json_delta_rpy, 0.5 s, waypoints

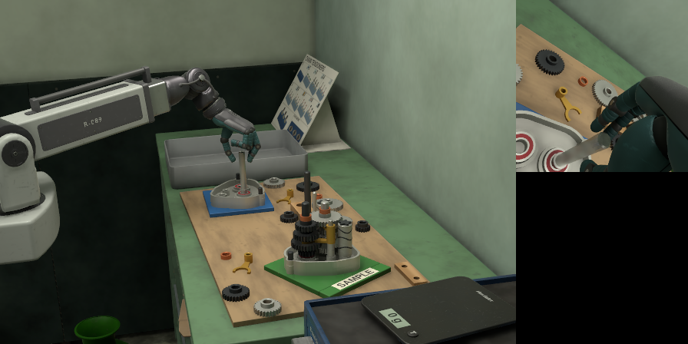R 610 231 150, -1 -3 -100, 98 -21 0, 30, tips 15 25 122, 24 70 123, 6 70 123, -8 31 74, -18 30 66. Base. Camera 305 -1556 695, 18 93 -31, 98 -20 -4

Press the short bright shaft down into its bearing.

{"arm": {"position": {"x": 0.5, "y": -0.5, "z": 32.7}, "grip": 0.33, "thumb": {"thumb_x": 0.2, "thumb_y": 0.4, "thumb_z": -0.4}, "index": {"index_x": 0.0, "index_y": -0.1, "index_z": 0.0}, "middle": {"middle_x": 0.0, "middle_y": 0.5, "middle_z": -0.5}, "ring": {"ring_x": 0.0, "ring_y": 1.0, "ring_z": 2.9}, "little": {"little_x": -0.2, "little_y": 1.3, "little_z": 3.7}}, "base": {"forward": 0.1, "left": -0.1, "turn_left": 0.0}}
